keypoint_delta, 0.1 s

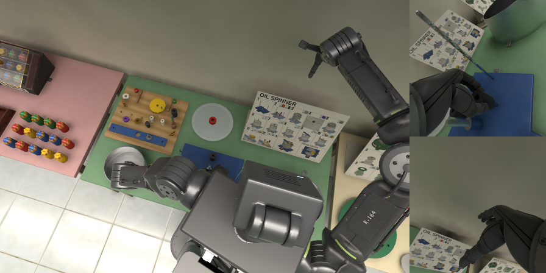R 370 639 492, 0 100 0, 52 0 86, 81, tips 13 -10 103, 18 89 104, 3 90 105, -11 90 102, -24 88 86. L 112 1169 243, 0 100 1, -83 1 -56, 23, tips 13 -20 104, 20 -54 106, 5 -56 105, -9 -36 47, -19 -35 43. Base. Camera 2055, 3 93 36, 100 -3 0

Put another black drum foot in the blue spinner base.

R500500500500500500500500500 L498503501516499504492499487t502479493i498510496m500509497r500500500l500500500 B500500500
